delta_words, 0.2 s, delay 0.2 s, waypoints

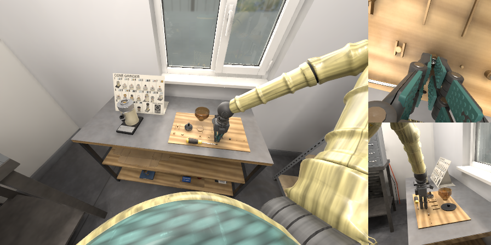R 214 630 499, -1 100 1, 99 1 -14, 8. Camera 666, 0 70 71, 100 0 0

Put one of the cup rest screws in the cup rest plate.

R up 24 tipaway 0 close 1
